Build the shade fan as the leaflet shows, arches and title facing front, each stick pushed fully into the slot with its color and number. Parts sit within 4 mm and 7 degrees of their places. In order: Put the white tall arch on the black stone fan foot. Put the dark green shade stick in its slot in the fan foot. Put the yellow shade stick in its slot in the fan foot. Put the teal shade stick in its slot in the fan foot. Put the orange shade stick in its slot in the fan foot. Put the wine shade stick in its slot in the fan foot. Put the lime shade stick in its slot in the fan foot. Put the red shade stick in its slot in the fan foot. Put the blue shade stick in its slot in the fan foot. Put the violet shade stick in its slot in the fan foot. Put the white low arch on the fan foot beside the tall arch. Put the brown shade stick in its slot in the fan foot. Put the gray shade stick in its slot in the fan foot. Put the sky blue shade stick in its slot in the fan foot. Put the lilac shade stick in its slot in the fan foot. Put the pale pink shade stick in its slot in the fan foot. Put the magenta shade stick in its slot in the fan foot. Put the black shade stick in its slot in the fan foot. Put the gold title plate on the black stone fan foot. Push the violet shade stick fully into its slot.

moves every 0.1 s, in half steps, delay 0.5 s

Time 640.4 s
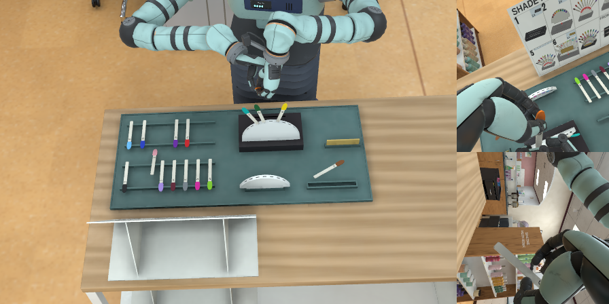C555 R511827526519556420587452488011t514522591i515556591m505536561e415827590 L506819521465585540485453587000t514465603i517453603m504455602e582797555

R468418498510540481500e509454493 L532526469493480525500
R457412487509544479500e511444495 L540534452490478533500
R448414478509546477500 L556542454487482541500
R439422471509548477500 L570548472484486547500e612602521
R430438464511548479500 L577544511478492548500e626604545
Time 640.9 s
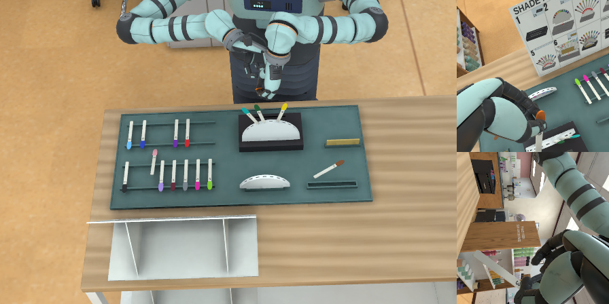C555 R506815532511558419580446472011t514523591i515556591m505536562e414822591 L508821520458583537482453587000t514465603i517453603m504455602e587800554

R420458458511548479500 L577540545475498545500e631596570
R416488458509548479500 L569536564469504543500e619588586
R414520458509548477500 L556536571465508538500e600584594
R420548460509548477500 L542536569462510534500
R428566465509548479500 L529538562460510530500
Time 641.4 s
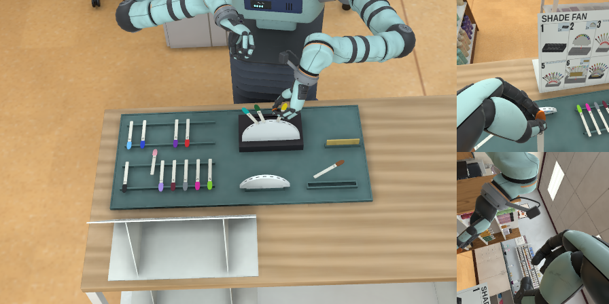C555 R492796526492564424551437441011t514523591i515556591m505536562e416809591 L521832510427566519485457589000t514465603i517453603m504455602e615823559

R437578472511548479500 L517538548465510524500
R444586477511548479500 L506536535470508519500
R450590480511548479500 L496530520480504512500
R454594483511548477500e520538482 L489524509491502507500
R457596485511548477500e522540482 L490514503
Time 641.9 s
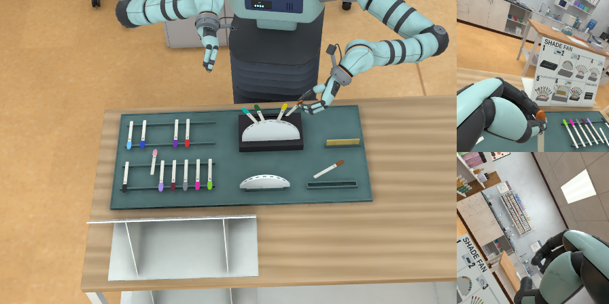C555 R469801515476575438506437422011t514523591i515556591m505536562e416811590 L537842527408539505500487599000t514465603i517453603m504455602e640846585

R461598487511548479500e526544481
R465600490511548479500e526550483 L500498502500500500500
R467600492511546477500e528548483 L500498502
R469600492511546477500e530544485
R470600495509546479500
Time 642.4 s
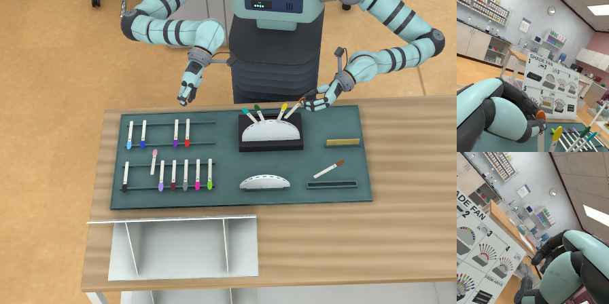C555 R455825509471586458458449425011t514523591i515556591m505536562e420822586 L538850533404529503505508600000t514465603i517453603m504455602e640859594

R472600497509546479500
R474600499511546477500
R478598499511546477500
R480596500509544479500
R484584500506538483500
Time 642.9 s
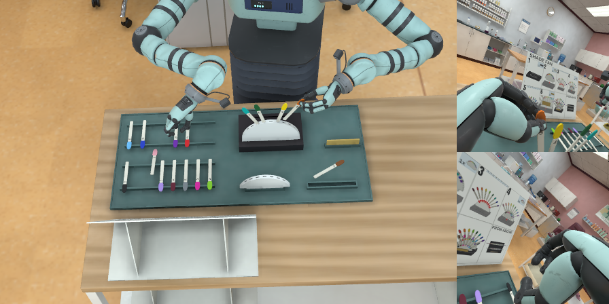C555 R445857506478596482417471452011t514523591i515556591m505536562e427834583 L537850533404529503505508600000t514465603i517453603m504455602e640860594

R488568503506532485500
R492550503503520490500
R498532504500508496500
R500514504
hold
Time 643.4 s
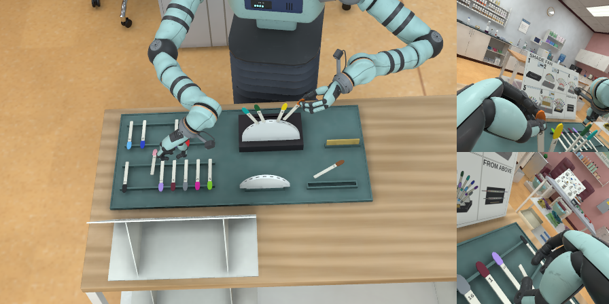C555 R440884505493600498401493490011t514523591i515556591m505536562e439843579 L537850533404529503505508600000t514465603i517453603m504455602e640860594

hold
hold
hold
hold
L498496504
